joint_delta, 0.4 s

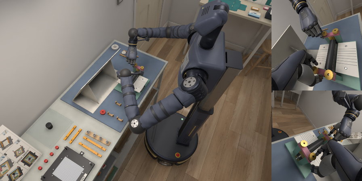R joints 39 39 -41 101 86 -86 -57, 458 -141 149, 0 -1 -100, -18 98 -1, 18, tips 15 24 124, 15 71 126, 6 43 74, -10 40 66, -22 39 60. L joints 52 36 -66 110 61 -62 0, 473 34 149, 1 1 -100, -43 90 0, 18, tips 15 -25 125, 15 -72 126, 7 -43 74, -10 -40 66, -21 -39 59. Torso joints 828. Base. Camera 234 812 1194, 12 -56 -82, -97 -25 4

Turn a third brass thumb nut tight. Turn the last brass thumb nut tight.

R476513498556489513535499t500500500i499497500m500500500r500500500l500500500 L516478506438530504455500t501501500i501502500m500500500r500500500l500500500 B500500500
